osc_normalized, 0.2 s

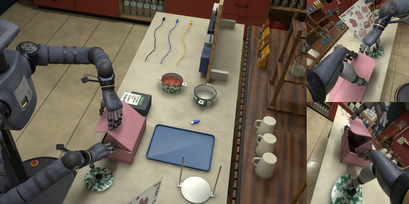R 501 -199 76, 16 23 -96, 51 81 28, 96, tips 15 -12 123, 20 106 124, 4 112 124, -13 107 122, -28 104 102. L 504 -66 180, -17 -21 -96, -61 79 -6, 92, tips 15 8 124, 20 -100 126, 4 -99 125, -12 -95 122, -27 -91 108. Base. Camera 777 -1073 1280, -5 72 -69, 100 9 3

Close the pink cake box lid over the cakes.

[0.000, 0.001, -0.006, 0.000, 0.000, 0.000, -0.90, 0.000, 0.000, 0.000, 0.000, 0.000, 0.000, 0.000, -0.015, 0.001, 0.000, 0.000, 0.000, 0.000, 0.000, 0.000, 0.049, 0.051, -0.030, -0.046, -0.090, -0.093, -0.88, 0.000, 0.000, 0.000, 0.000, 0.000, 0.000, 0.000, 0.000, 0.000, 0.000, 0.000, 0.000, 0.000, 0.000, 0.000, 0.000, 0.000, 0.000]
